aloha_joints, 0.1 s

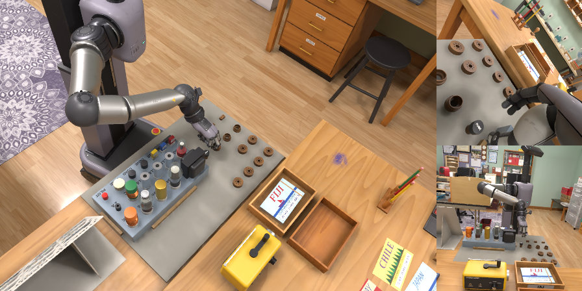R joints 105 60 64 124 -129 -65 80, 485 -153 115, 0 -1 -100, 100 -9 0, 37, tips 13 15 105, 20 64 106, 5 64 105, -8 34 55. Torso joints 684. Base. Camera 723 -790 1089, -17 54 -82, 89 44 11
[1.836, 1.055, 1.114, 2.159, -2.247, -1.131, 1.402, 0.46, 0.013, 0.015, 0.105, 0.020, 0.064, 0.106, 0.005, 0.064, 0.105, -0.008, 0.034, 0.055, 0.684, 0.000, 0.000, 0.000]

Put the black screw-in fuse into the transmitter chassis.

[1.738, 1.033, 1.081, 2.128, -2.376, -1.073, 1.472, 0.46, 0.013, 0.014, 0.105, 0.020, 0.064, 0.106, 0.005, 0.064, 0.105, -0.008, 0.034, 0.055, 0.684, 0.000, 0.000, 0.000]
